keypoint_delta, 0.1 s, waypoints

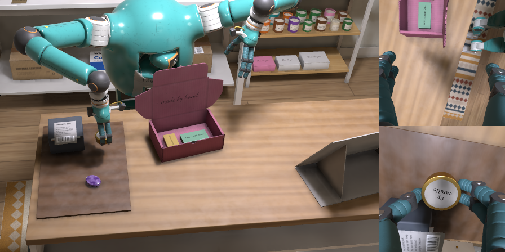R -243 1283 1367, 0 100 0, 35 0 -94, 49, tips 0 -35 145, 12 31 147, -12 31 146. L 217 1104 1584, -33 94 -13, -34 1 94, 126, tips 0 75 145, 12 -74 147, -12 -74 147. Base. Camera 1373, 3 67 74, 100 -5 0

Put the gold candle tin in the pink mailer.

R619469508504500487494501515t500511498i500491499m500490498 L501500500t500500500i500500500m500500500
